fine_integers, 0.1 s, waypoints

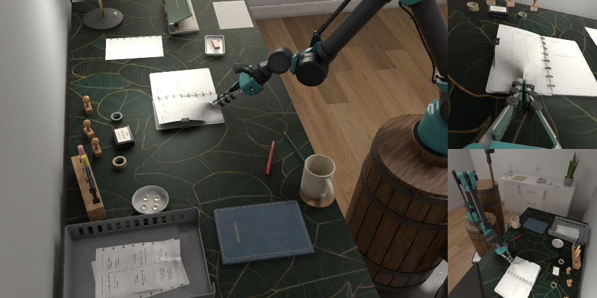R 788 403 29, 46 58 -67, 78 -62 0, 2. Camera -154 1241 1109, 51 -47 -72, -66 -75 3
78842,40333,2908,-23264,-11269,-10392,165

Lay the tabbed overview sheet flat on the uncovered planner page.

78736,40257,2896,-23252,-11226,-10337,2874
